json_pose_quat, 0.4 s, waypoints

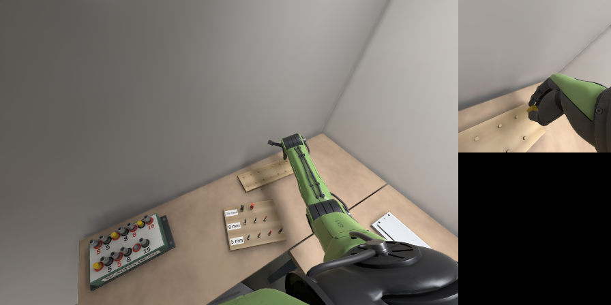R 584 -457 84, 2 -2 -100, 68 -73 3, 8, tips 14 36 124, 23 58 125, 6 60 125, -10 41 59. Base. Head -17 49. Camera 125 -24 755, 63 -19 -75, -30 -96 0
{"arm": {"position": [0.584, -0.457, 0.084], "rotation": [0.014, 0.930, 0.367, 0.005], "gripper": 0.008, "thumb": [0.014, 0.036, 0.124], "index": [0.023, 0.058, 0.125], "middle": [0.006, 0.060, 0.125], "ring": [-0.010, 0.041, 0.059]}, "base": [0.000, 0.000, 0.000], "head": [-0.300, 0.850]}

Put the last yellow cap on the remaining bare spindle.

{"arm": {"position": [0.549, -0.428, 0.135], "rotation": [0.015, 0.941, 0.339, 0.006], "gripper": 0.000, "thumb": [0.019, 0.061, 0.113], "index": [0.021, 0.046, 0.120], "middle": [0.005, 0.047, 0.119], "ring": [-0.010, 0.042, 0.056]}, "head": [-0.297, 0.850]}
